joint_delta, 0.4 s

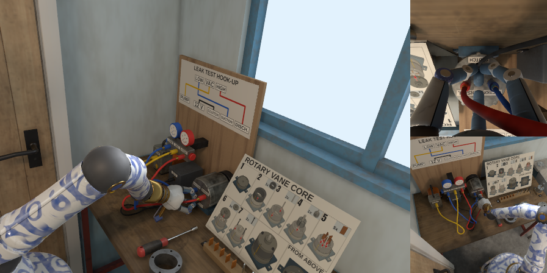R joints 48 44 54 121 36 -42 -114, 659 -63 856, 84 -15 -53, 42 79 44, 3, tips 0 -9 146, 9 6 146, -7 4 145. Torso joints 418. Base. Camera -36 -638 1536, 72 56 -41, 65 -75 10

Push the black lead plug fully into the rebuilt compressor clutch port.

R492503493484506509493501t500499500i500499500m499501500 B500500500
